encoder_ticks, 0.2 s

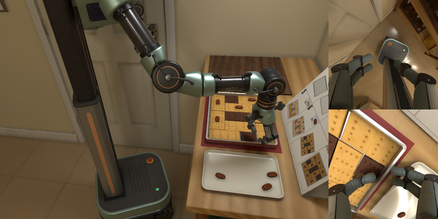R joints 20 30 65 28 -89 66, 498 -479 44, 0 0 -100, 21 -98 -1, 28, tips 0 -23 129, 12 22 131, -12 22 131. L joints -41 4 141 3 -100 113, 200 244 97, 0 0 -100, 34 -94 0, 45, tips 0 32 145, 12 -30 146, -12 -30 146. Torso joints 916. Base. Camera 50 -1064 728, 15 77 -62, 97 -23 -6
2276,2392,2789,2371,1041,2796,28,0,-23,129,12,22,131,-12,22,131,1580,2093,3657,2081,910,3336,45,0,32,145,12,-30,146,-12,-30,146,916,0,0,2048

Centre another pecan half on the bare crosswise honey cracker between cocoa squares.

2307,2400,2736,2371,1064,2859,28,0,-23,129,12,22,131,-12,22,131,1579,2094,3658,2081,910,3336,46,0,32,145,12,-31,146,-12,-31,146,916,0,0,2048
